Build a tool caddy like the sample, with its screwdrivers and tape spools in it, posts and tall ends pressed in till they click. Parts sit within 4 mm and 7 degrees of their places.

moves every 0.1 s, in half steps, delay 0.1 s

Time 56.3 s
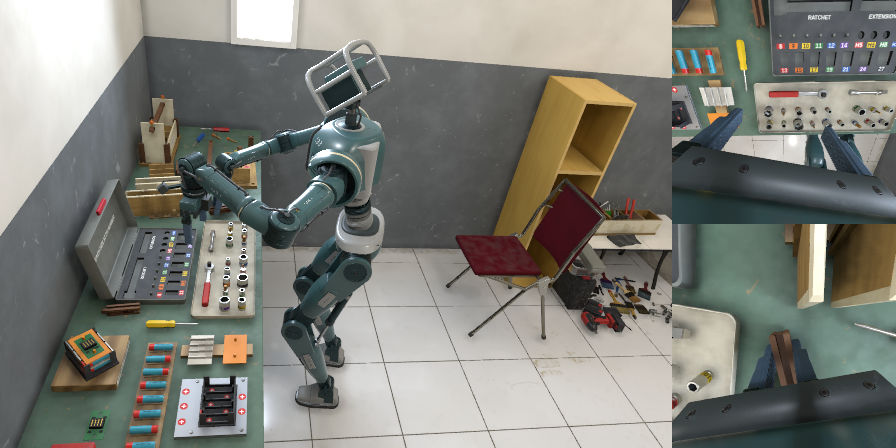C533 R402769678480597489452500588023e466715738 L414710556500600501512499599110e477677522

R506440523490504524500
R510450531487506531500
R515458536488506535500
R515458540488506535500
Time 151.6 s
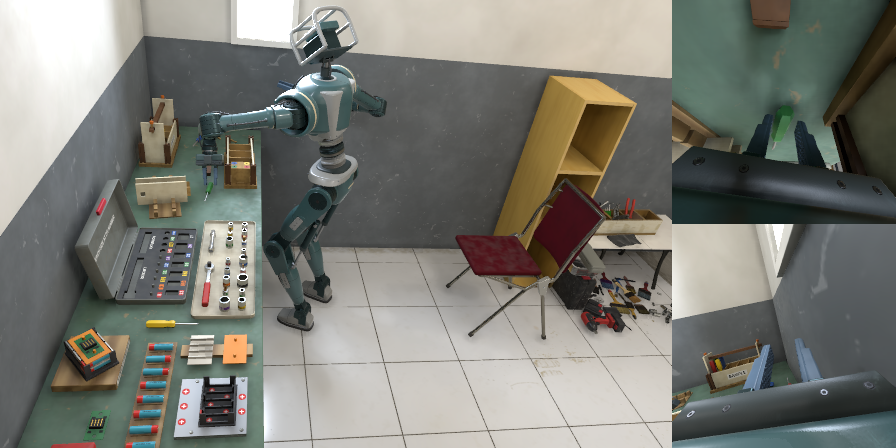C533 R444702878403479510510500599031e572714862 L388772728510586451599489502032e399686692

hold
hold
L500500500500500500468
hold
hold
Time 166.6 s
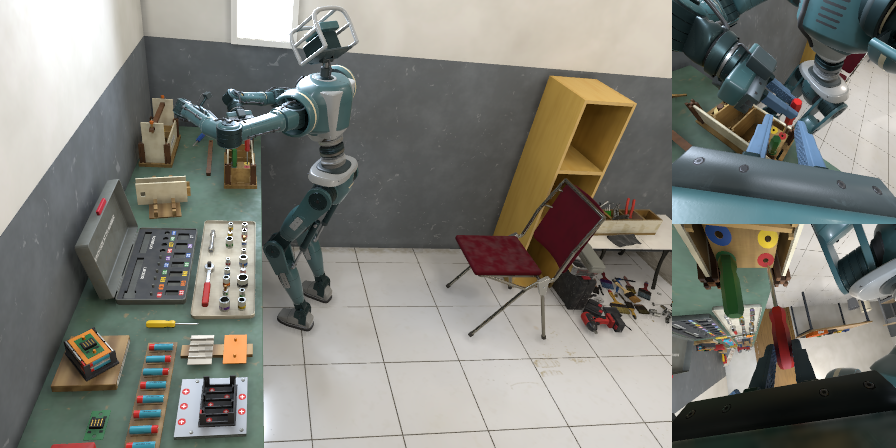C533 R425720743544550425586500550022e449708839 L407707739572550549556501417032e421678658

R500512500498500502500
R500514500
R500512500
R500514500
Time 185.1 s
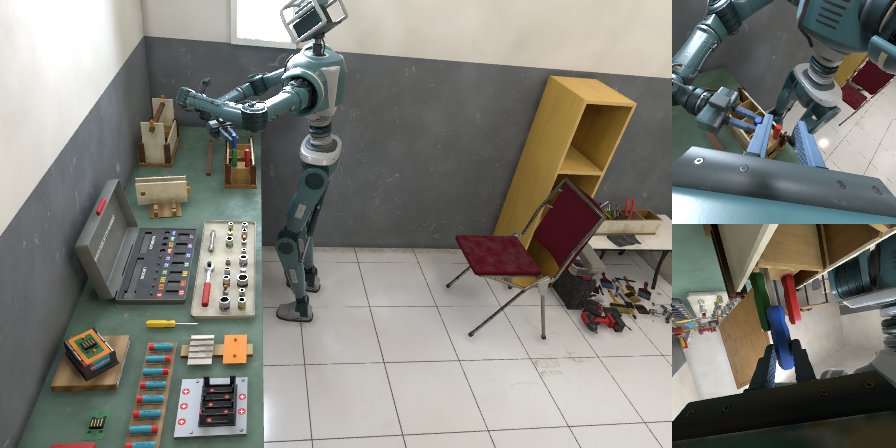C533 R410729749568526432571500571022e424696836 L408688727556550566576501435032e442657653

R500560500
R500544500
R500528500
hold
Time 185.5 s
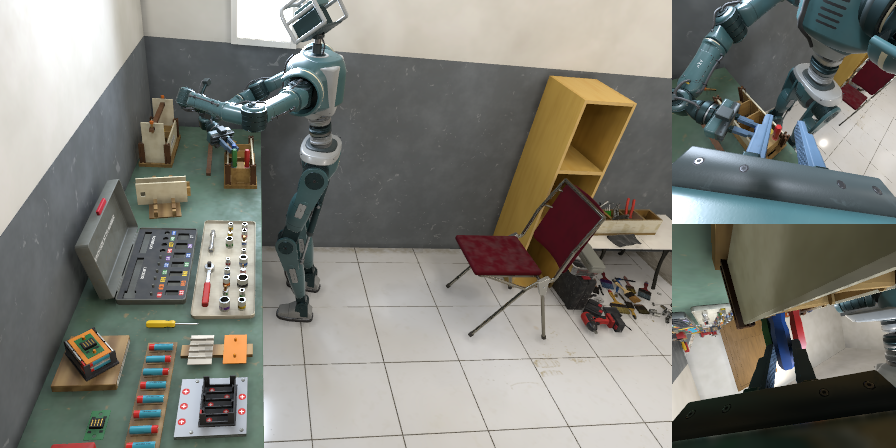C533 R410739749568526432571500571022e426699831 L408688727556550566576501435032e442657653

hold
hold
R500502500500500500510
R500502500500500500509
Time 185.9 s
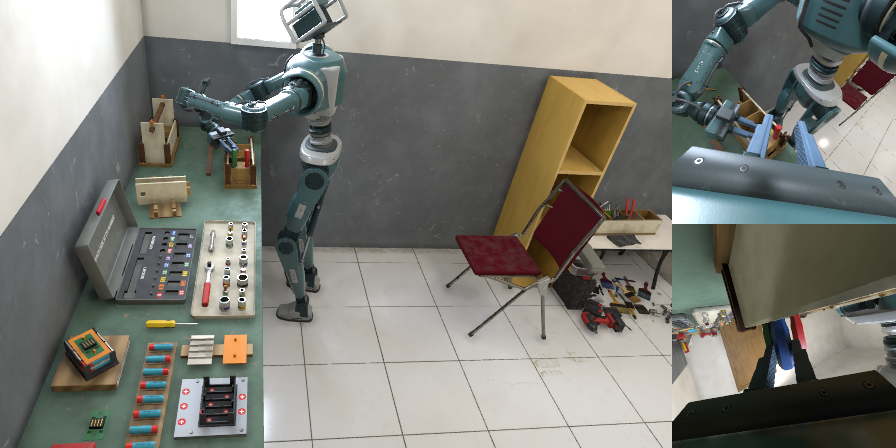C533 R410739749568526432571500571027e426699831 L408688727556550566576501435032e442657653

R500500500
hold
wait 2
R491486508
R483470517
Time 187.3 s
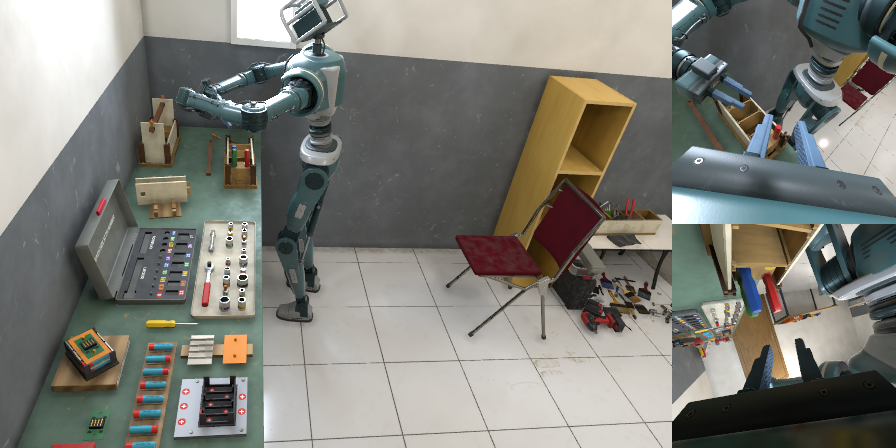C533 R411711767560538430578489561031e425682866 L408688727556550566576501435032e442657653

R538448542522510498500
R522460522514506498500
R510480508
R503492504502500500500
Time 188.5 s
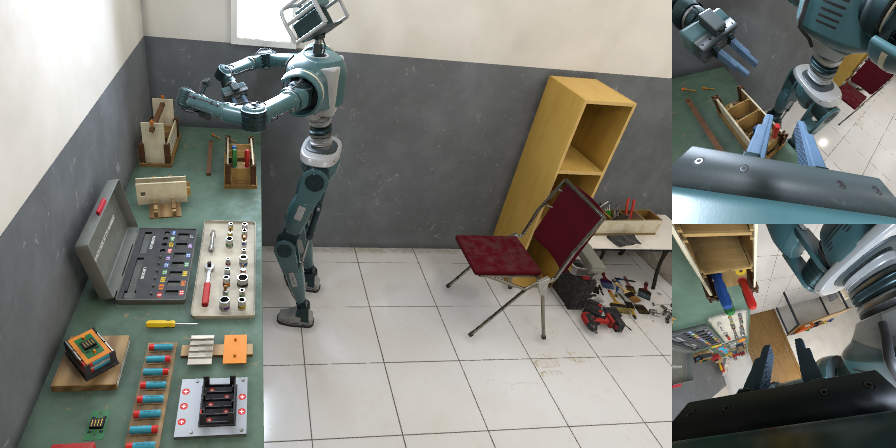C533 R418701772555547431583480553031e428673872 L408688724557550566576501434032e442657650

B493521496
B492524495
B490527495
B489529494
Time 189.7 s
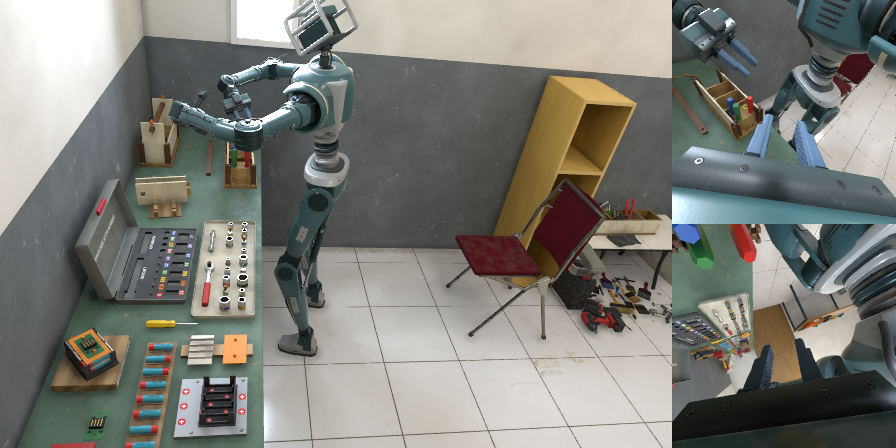C533 R426701734551547428586480548031e441673834 L413688687560550562572501430032e442657611

B486540492
B486539492
B486538492
B487537492
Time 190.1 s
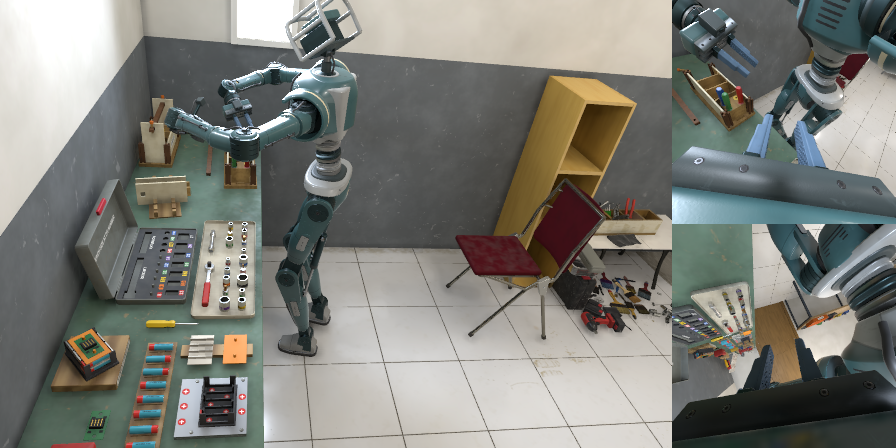C533 R428701718549547427587480546031e446673818 L414688672562550561570501428032e442657595

R500500500 B488536492
B488533493
B489531494
B490528494
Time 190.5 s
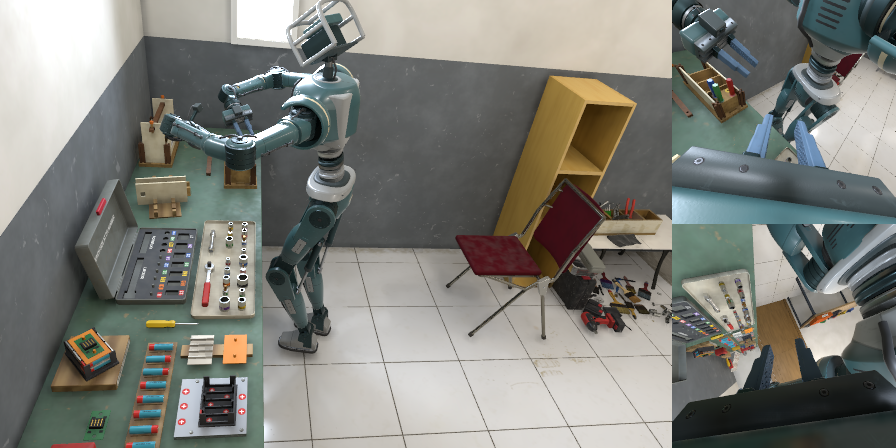C533 R430701705548547426588480544031e450673804 L415688659563550560568501427032e441657582

B491525494
B492522495
B494519496
B495515497
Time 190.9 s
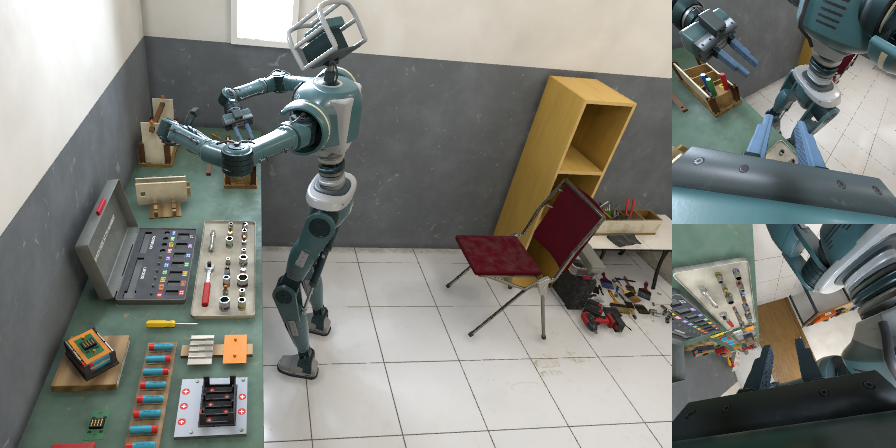C533 R431701696547547425588480542031e453673795 L416688650564550559567501426032e440657572

B496511498
B497508499
hold
B499502499
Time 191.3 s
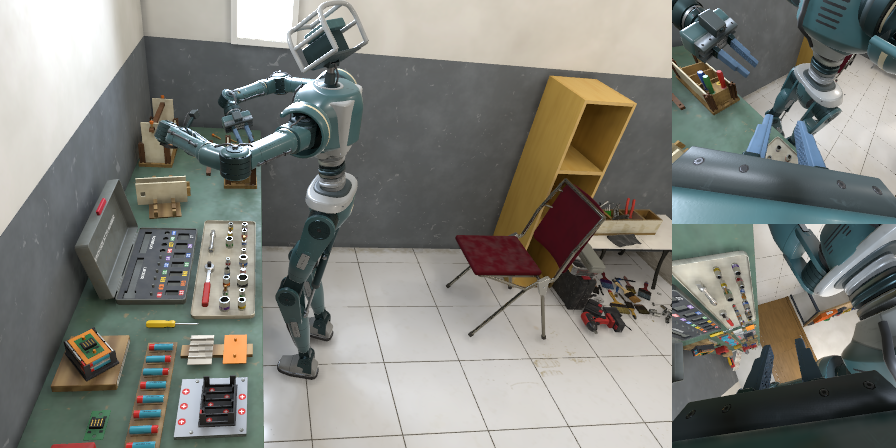C533 R431701692547548425588480542031e453673791 L416688646564550558567501426032e440657569

B498504499
B495509498
B492513497
B490517496
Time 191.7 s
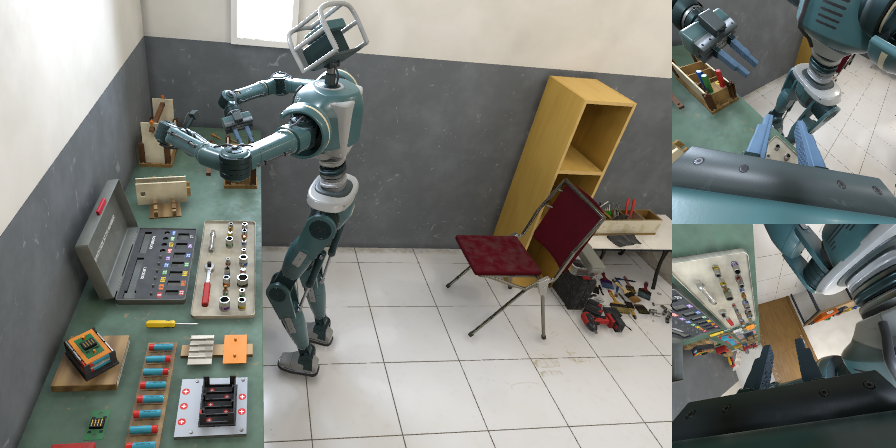C533 R432701690546547425589480542031e455673788 L416688644565550558567501425032e441657566

B489521495
B487525494
B485528493
B483531493
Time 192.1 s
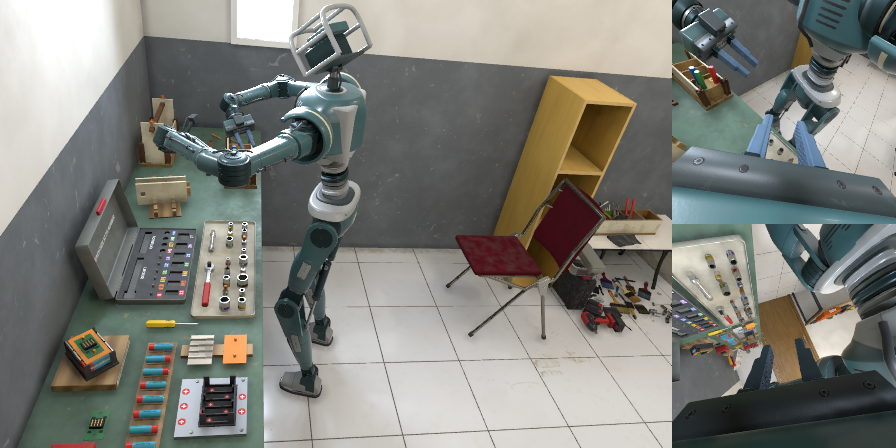C533 R435701680545547424589480540031e459673778 L418688634565550557565501424032e441657556

B481533492
B480535491
B480537491
B479539491
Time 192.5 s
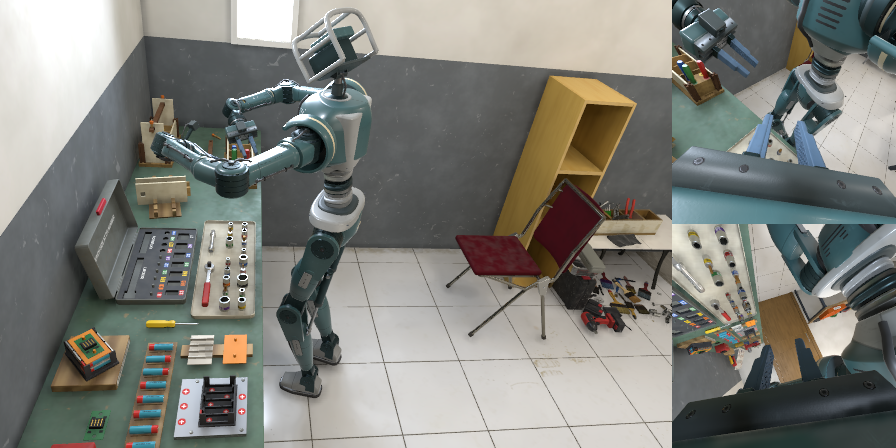C533 R439701666543547423590480538031e465673763 L421688621567550555563501423032e442657542

B479540491
B478540490
B478540490
B478539491
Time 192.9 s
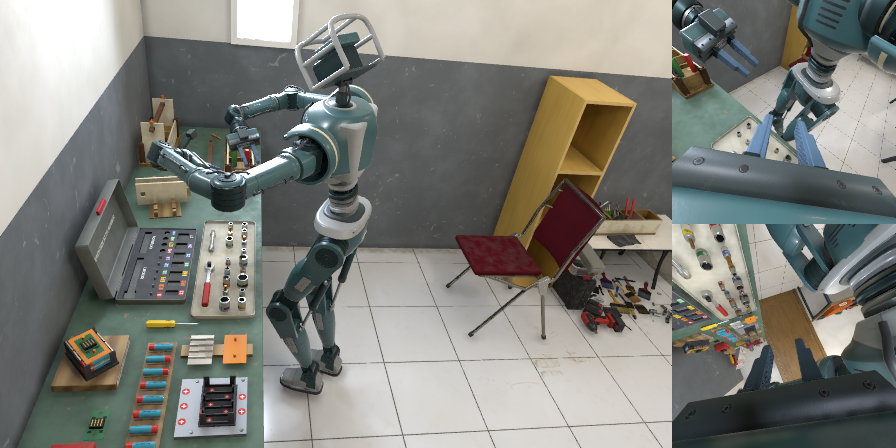C533 R443701649541547422591480535031e472673746 L424688604568550553561501421032e442657525

B479538491
B480537491
B481535491
B482533492
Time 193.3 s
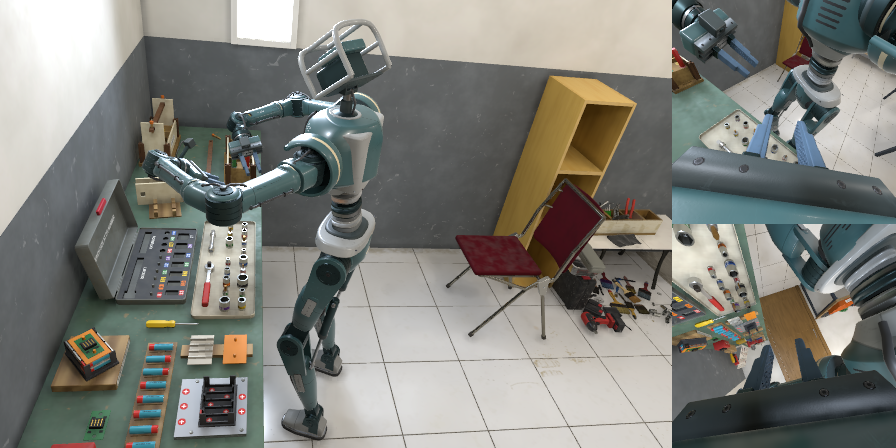C533 R446701633539547421592480533031e478673729 L426688589570550552559501419032e442657510

B483531493
B485528494
B487524494
B489520495
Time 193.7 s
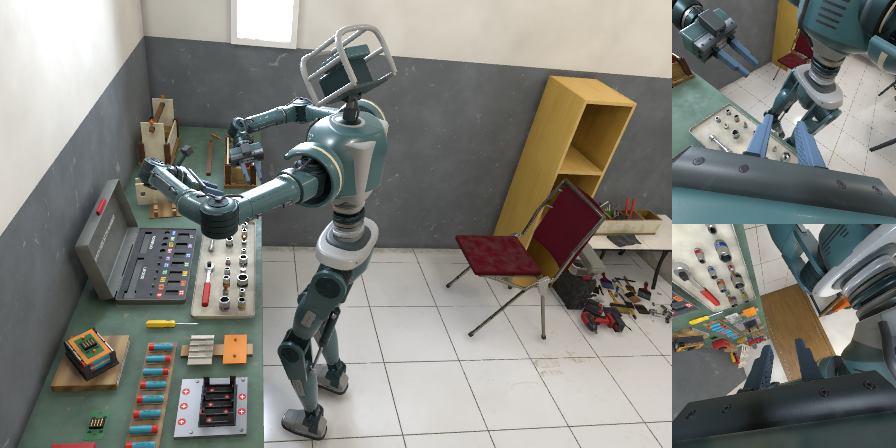C533 R448701621537548420593480531031e482673717 L427688577571550550558501418032e442657498

B491517496
B493513497
B495509498
hold
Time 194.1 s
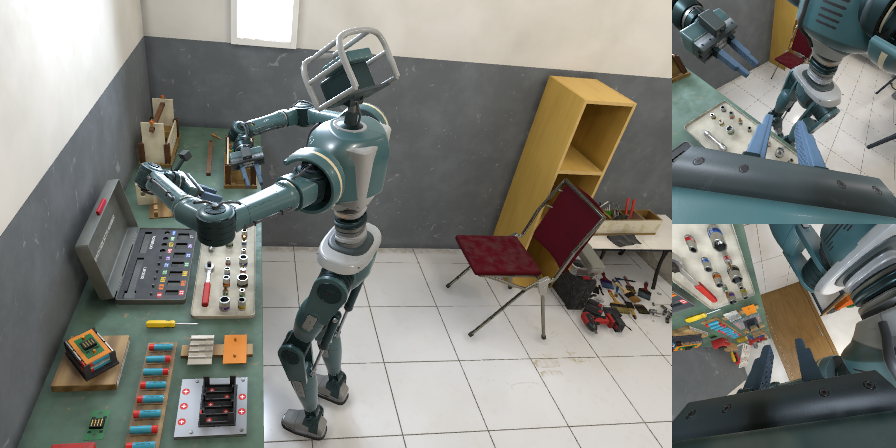C533 R449701615536548420593480530031e483673711 L427688572571550550557501418032e442657492

hold
hold
hold
hold
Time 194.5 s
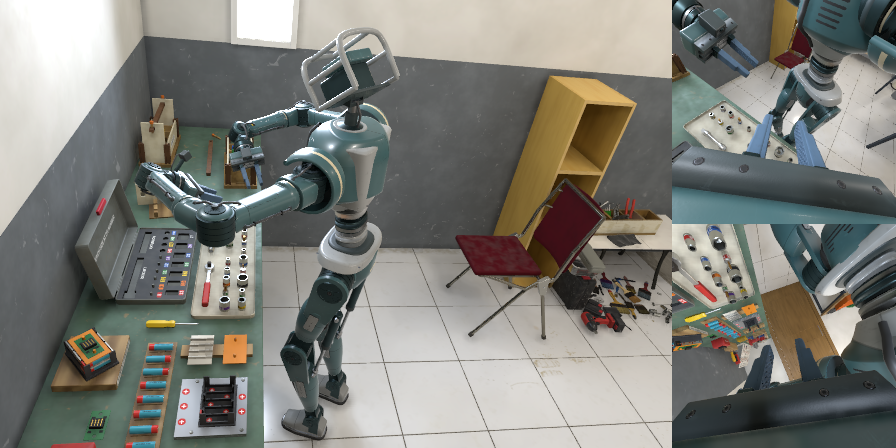C533 R449701616536547420593480530031e483673711 L427688572571550549557501418032e442657492

hold
hold
L492500491499504504505
L484502478495508507500
L466520457490516514500
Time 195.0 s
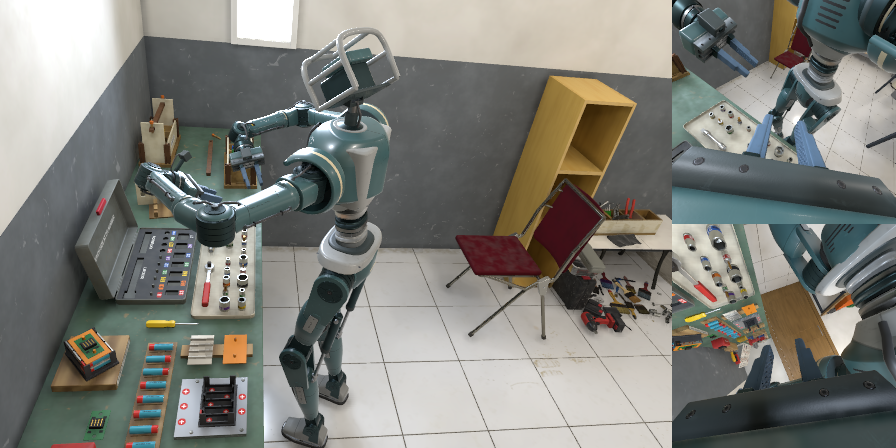C533 R449701616536547420593480530031e483673710 L426688571571551548555501417037e441657492

L453542439487522521500
L443560429487522521500
L442570427489520518500
L443576429491518516500
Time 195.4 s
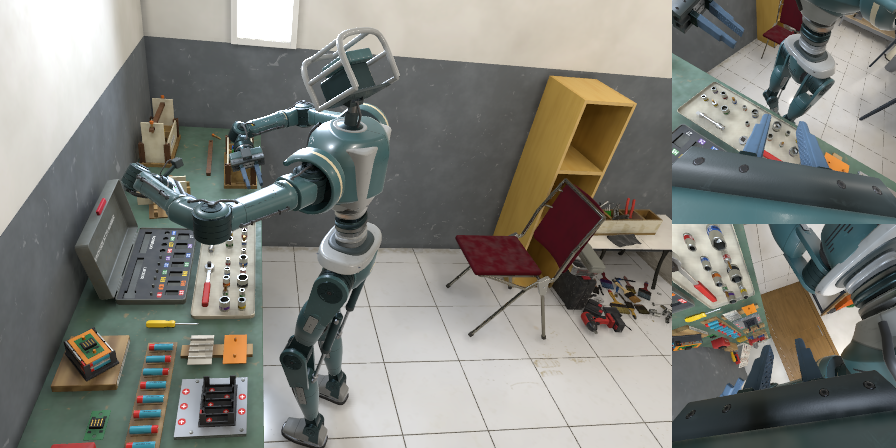C533 R449701616536547420593480530031e483673710 L416697558569564534543500410037e438658495

L445580431491516516500e481508518
L445582433490516514500e483504519
L448584434490516514500
L450588438491514516500
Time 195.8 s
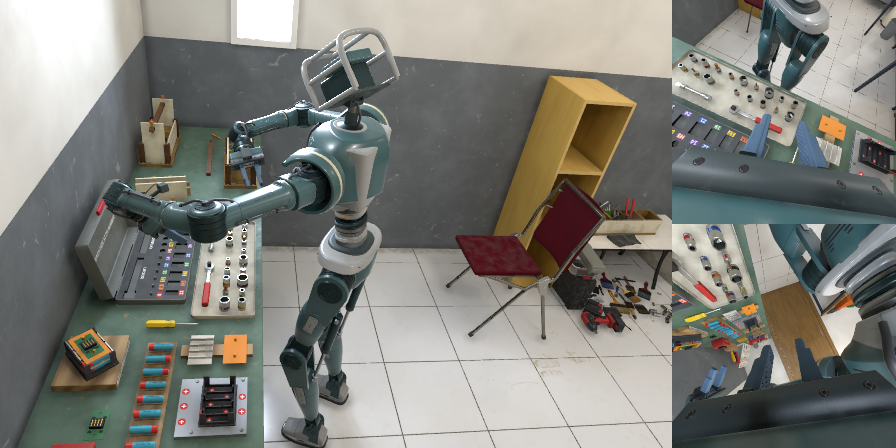C533 R449701616536547420593480530031e483673710 L405713544566572521532498405037e434660499

L453592441491514516500
L455594443490514514500
L458598447490516514500
L461602452493516516500
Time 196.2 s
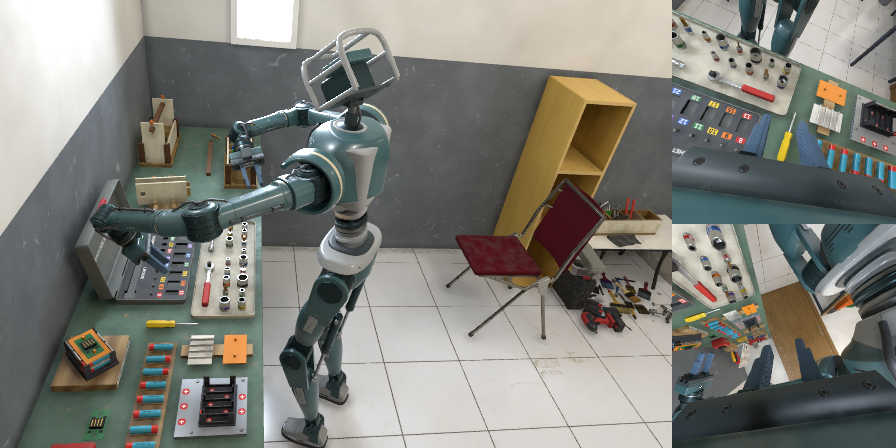C533 R449701616536547420593480530031e483673710 L395732532560579510523495403037e430666505

L466604457493516516500
L473606464492514514500e483540542
L481604473492510512500e484544546
L489584484496506509500
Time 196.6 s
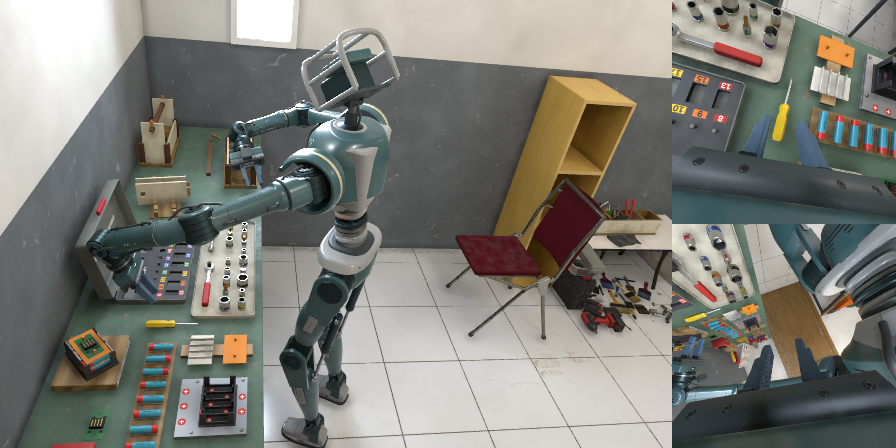C533 R449701616536547420593480530031e483673710 L389754524553585500514492401037e426675514

L497558492
L500528498
hold
hold
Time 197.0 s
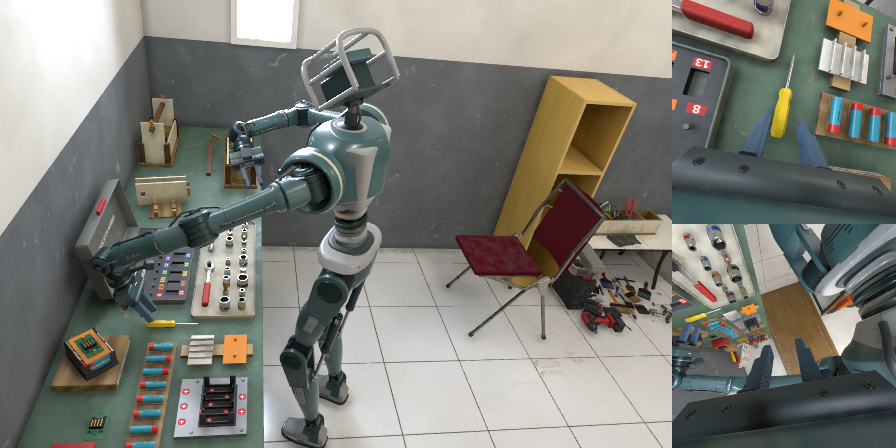C533 R449701616536547420593480530031e483673710 L388764522551586498512491401037e426680518

hold
L500510500
L500520502
L505530503
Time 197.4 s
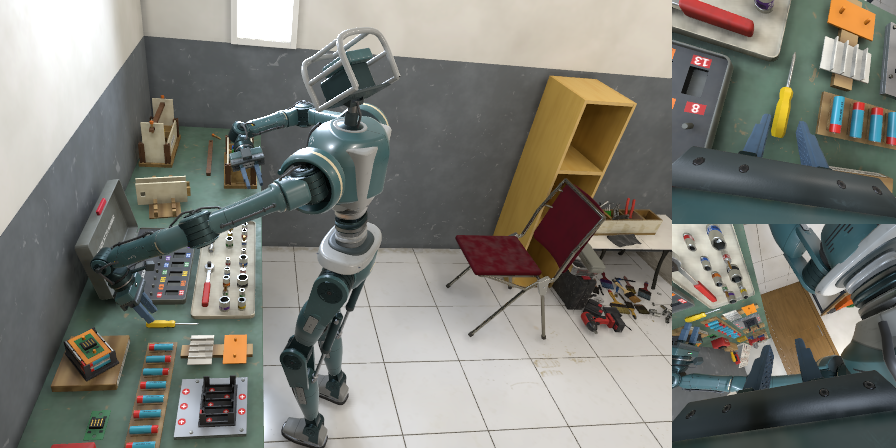C533 R449701616536547420593480530031e483673710 L388766522550586498512491401037e426681519

L508532501
L508530499
L506524501
L504514501
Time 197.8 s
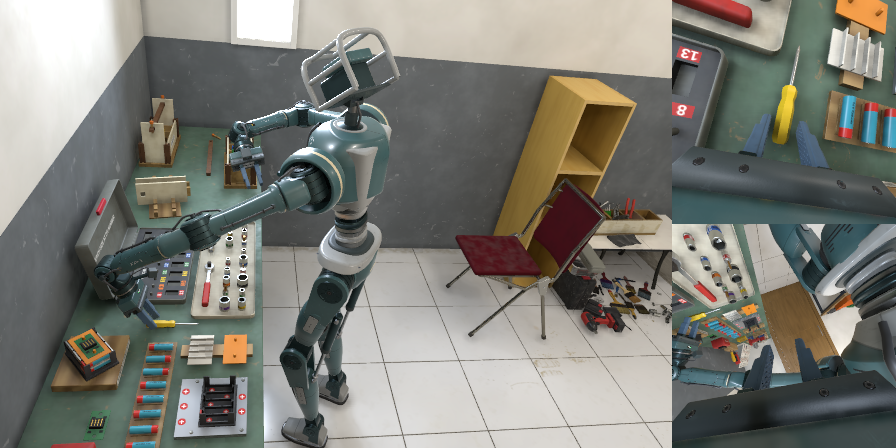C533 R449701615536547420593480530031e483673710 L390772522551586498512491401037e426685522

hold
hold
L500500498500500500464
hold
L500500500
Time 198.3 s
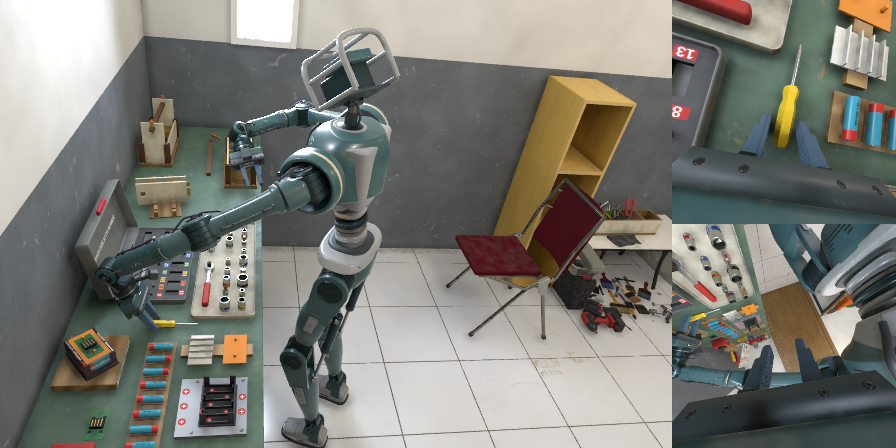C533 R449701616536547420593480530031e483673710 L390773522550586498512491401031e426686522

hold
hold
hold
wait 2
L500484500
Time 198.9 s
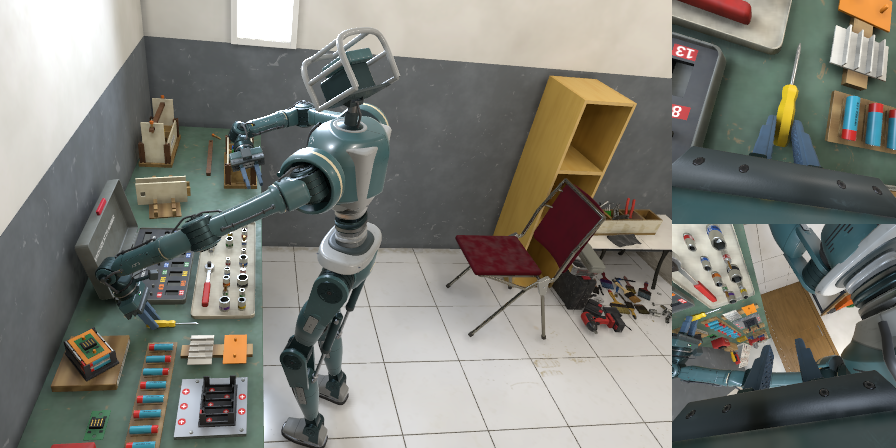C533 R449701616536547420593480530031e483673710 L390773522550586498512491401023e426686522

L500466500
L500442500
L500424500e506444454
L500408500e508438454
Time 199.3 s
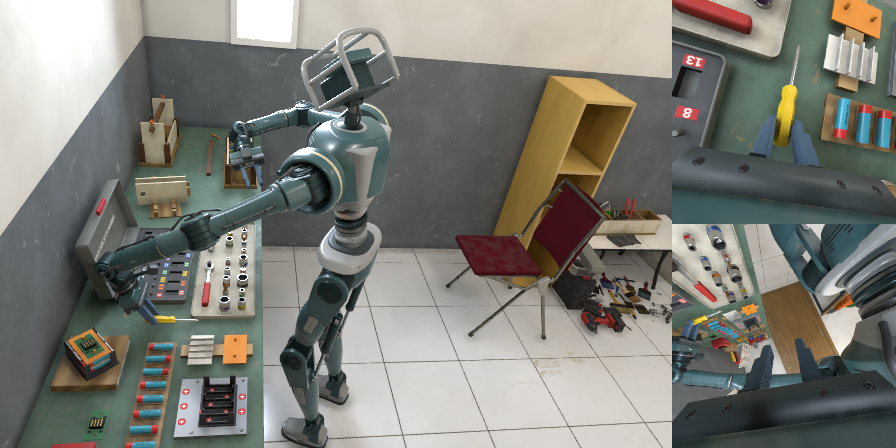C533 R449701616536547420593480530031e483673710 L390764522550587498512491401024e427677514

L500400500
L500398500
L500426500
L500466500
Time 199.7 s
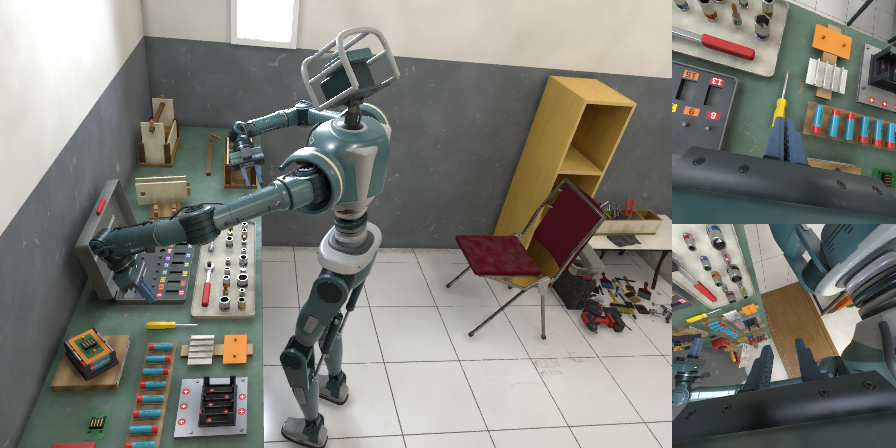C533 R449701616536547420593480530031e483673710 L390744522550587498512491401000e430667506

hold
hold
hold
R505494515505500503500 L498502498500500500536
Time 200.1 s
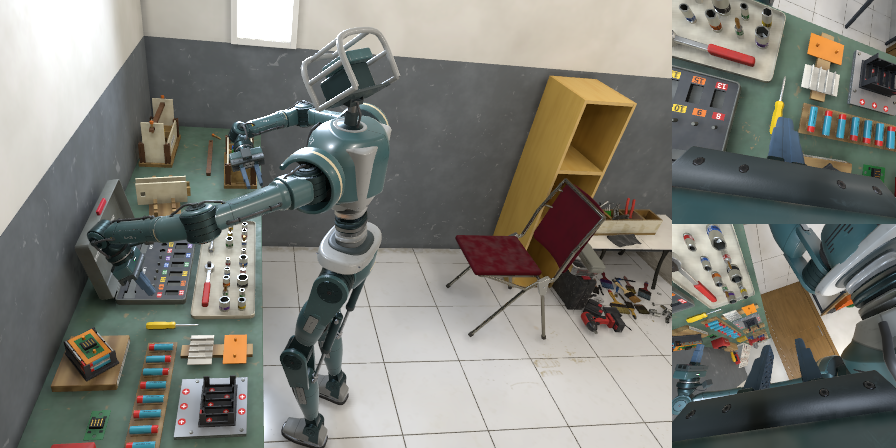C533 R449701616536547420593480530031e483673710 L390742522550586498512491401000e430667506

R512492534511500506500 L493512497
R522498567522500508500 L491540496500498500500
R533506594528500511500 L491568496
R538512609529500513500 L493584495
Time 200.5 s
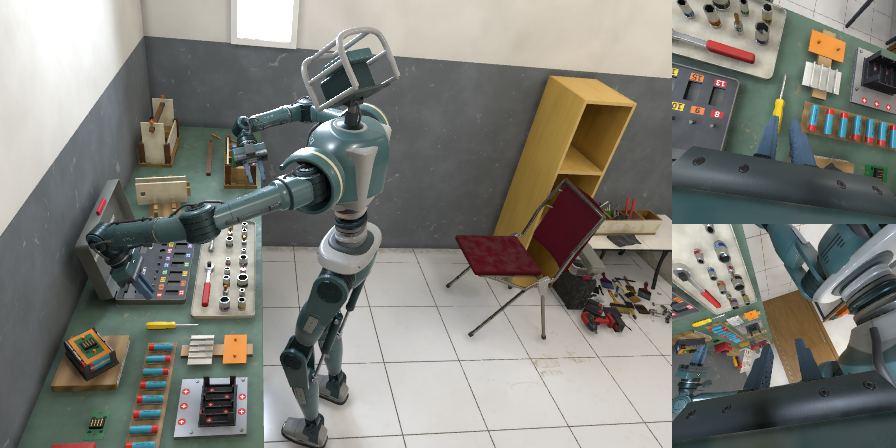C533 R452700625534558426594481528031e491666718 L388747521551586499513491401026e428671510

R539516613524500512500 L495584497
R541518613522498510500 L500566498
R541518613522498510500 L502542500
R541520613522500510500 L500518500
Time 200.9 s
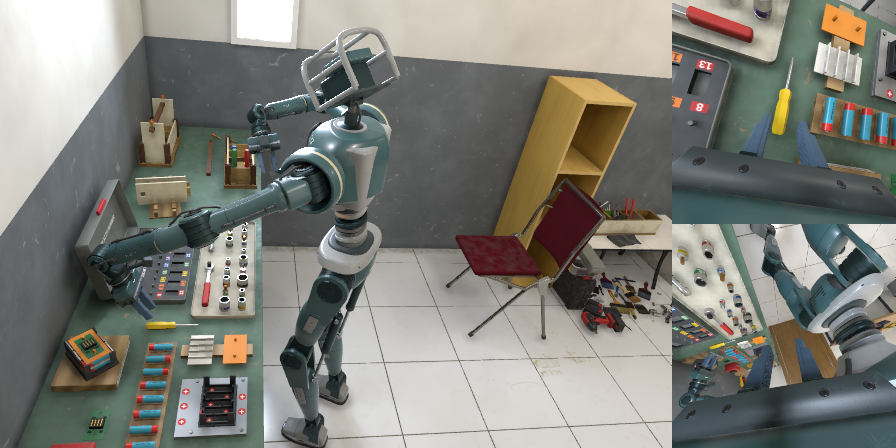C533 R461703649528572437596485525031e508662728 L388763521551586499513491401036e426680517

R539520613522500508500
R539520613522498508500 L500500500
R539518613522498508500
R541516613524500510500 L500500498498498500500
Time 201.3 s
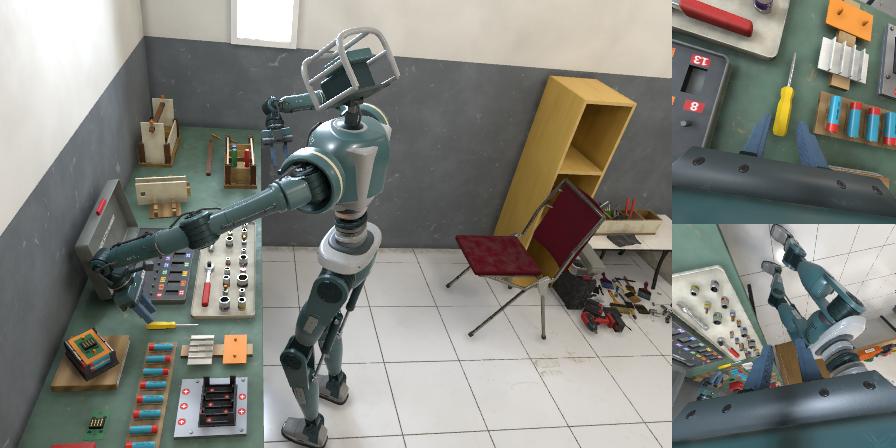C533 R469707672522583449597488523031e526660733 L388764521550586499513491401036e426681518

R541516613526500512500
R539512613529500513500 L500500500500500500500
R533508606529498513500
R525498581524500510500
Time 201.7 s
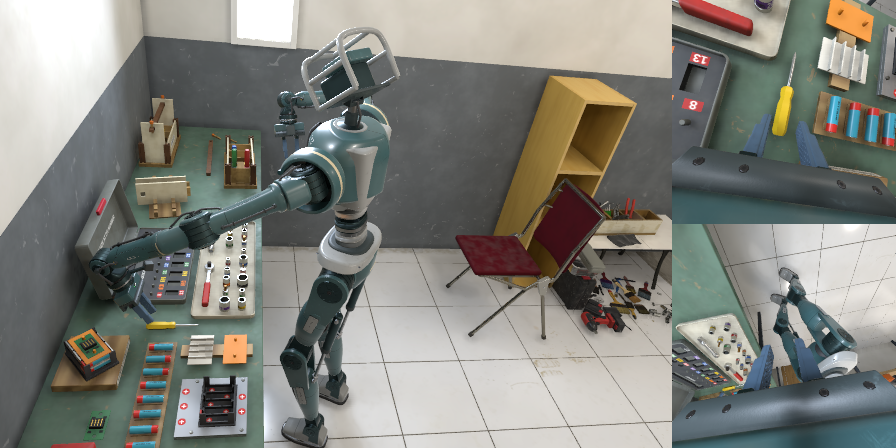C533 R477710696514593466598493520031e543659733 L388764521550586499514491401036e426681518

R515490552518500507500
R507492525
hold
hold
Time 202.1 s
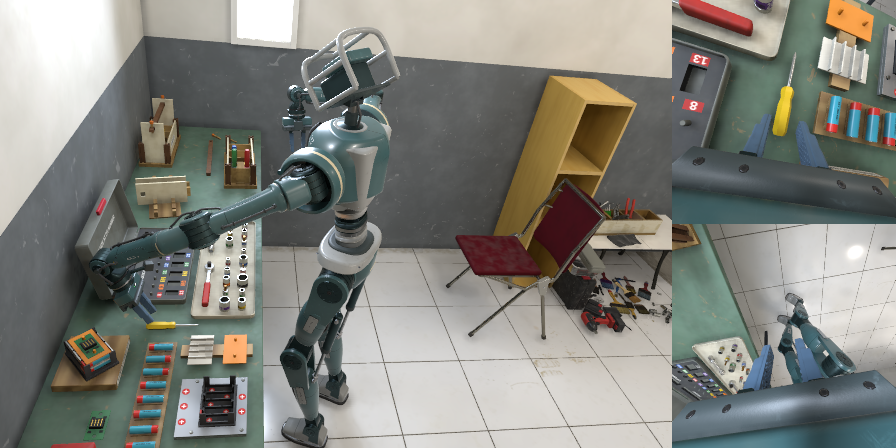C533 R480709705510596475598495520031e548658733 L388764521550586499514491401036e426681518

R500500500
hold
L502508500
L506518499
L508530499
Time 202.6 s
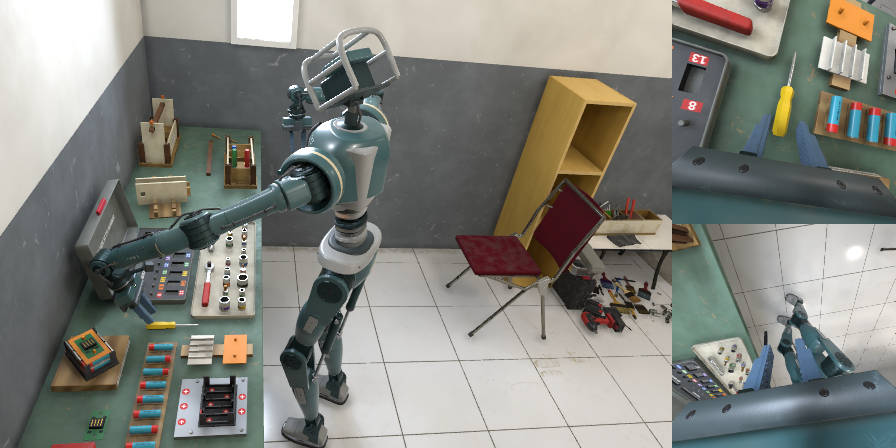C533 R480709705510596475598495520031e548658733 L388766521551586499514491401036e426682518

L508534499
L508532501
L508524501
L504514501
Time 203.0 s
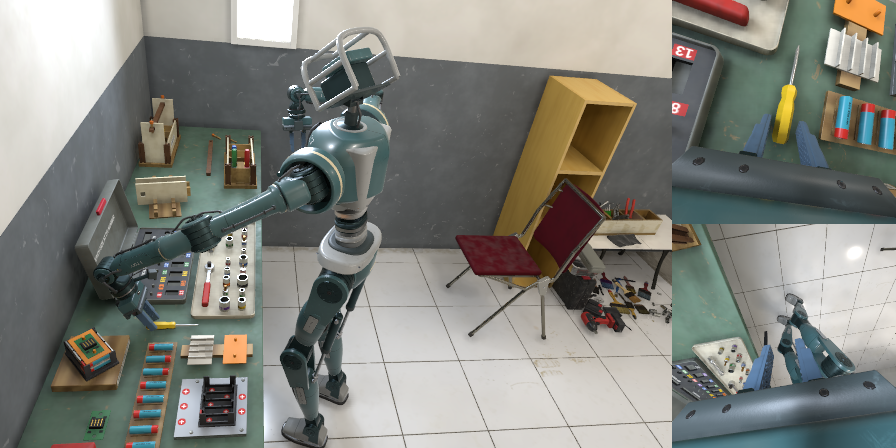C533 R480709705510596475598495520031e548658733 L390772521551586499514491401036e427686520

hold
hold
L500500500500500500464
hold
hold
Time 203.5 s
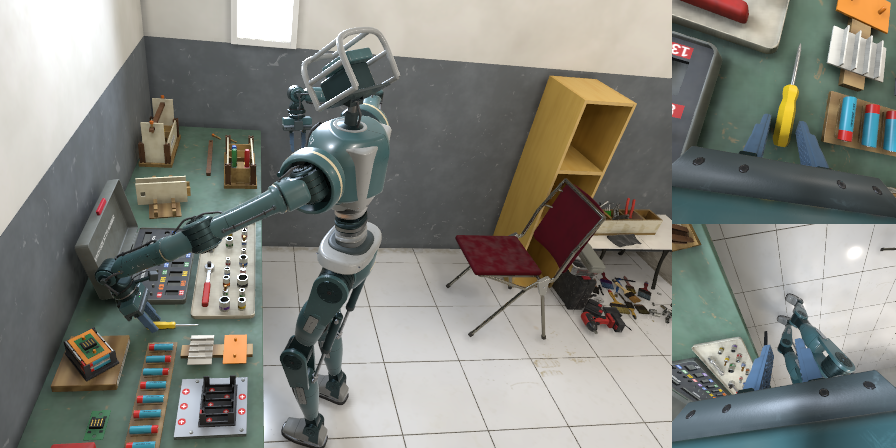C533 R480709705510596475598495520031e548658733 L390773521550586499514491401032e427686521

hold
hold
hold
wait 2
L500484500
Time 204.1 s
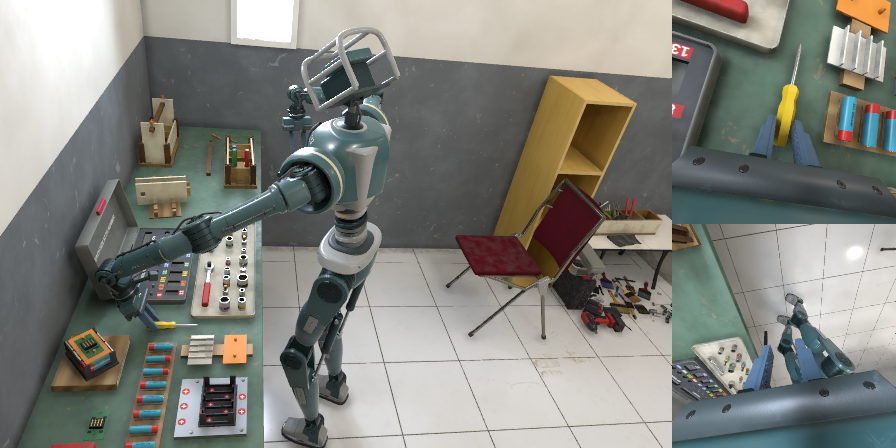C533 R480709705510596475598495520031e548658733 L390773521551586499514491401023e427686521

L500466500e499466474
L498442498
L500424500
L500408500
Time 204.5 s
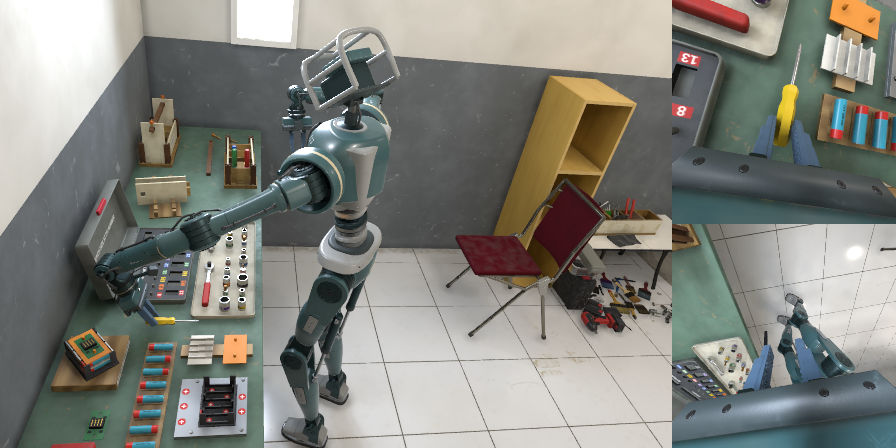C533 R480709705510596475598495520031e548658733 L390764521550586499514490401023e427678513

L500400500
L500396500
L500398500
L500398500e515452473
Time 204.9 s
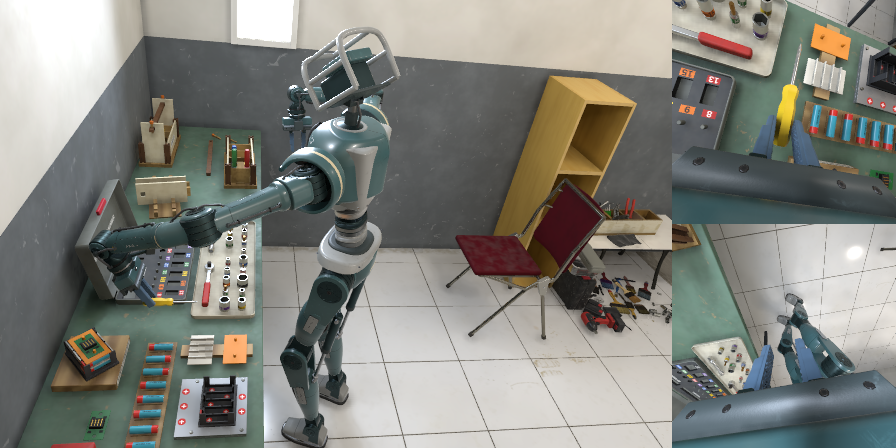C533 R480709705510596475598495520031e548658733 L390743521550587499514491401023e431667504

L500398500
L500400500
L500406500
L502428500
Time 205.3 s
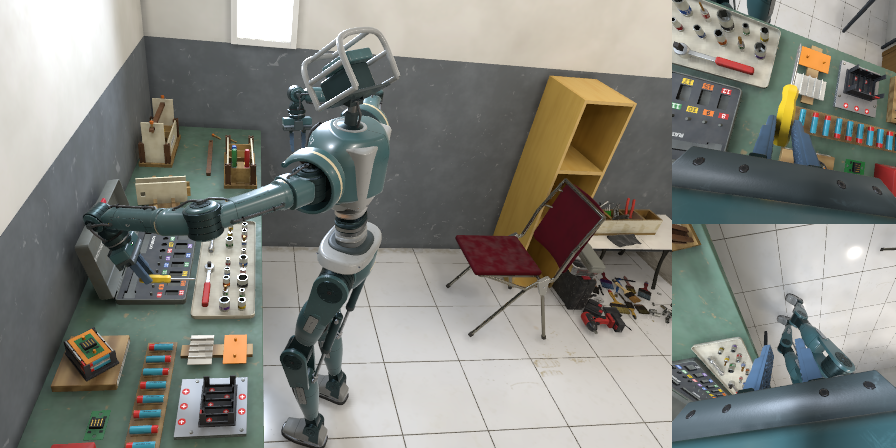C533 R480709705510596475598495520031e548658733 L390722520550587499513491401023e434660500

L500454500
L500478500
hold
hold
